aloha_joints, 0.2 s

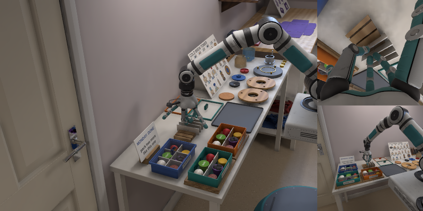R joints -21 38 87 0 55 112, 623 216 75, 0 0 -100, -2 -100 0, 14, tips 0 -15 146, 112 -37 129, 9 12 146, -9 12 147, -112 -36 130. Torso joints 584. Base. Camera -2 1631 988, 43 -77 -47, -89 -46 -6
[-0.365, 0.656, 1.522, -0.001, 0.959, 1.952, 0.09, 0.000, -0.015, 0.146, 0.112, -0.037, 0.129, 0.009, 0.012, 0.146, -0.009, 0.012, 0.147, -0.112, -0.036, 0.130, 0.584, 0.000, 0.000, 0.000]

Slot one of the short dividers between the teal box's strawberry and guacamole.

[-0.363, 0.667, 1.527, 0.008, 0.941, 1.936, 0.09, 0.000, -0.016, 0.146, 0.112, -0.037, 0.129, 0.009, 0.012, 0.147, -0.009, 0.012, 0.147, -0.113, -0.037, 0.128, 0.584, 0.000, 0.000, 0.000]
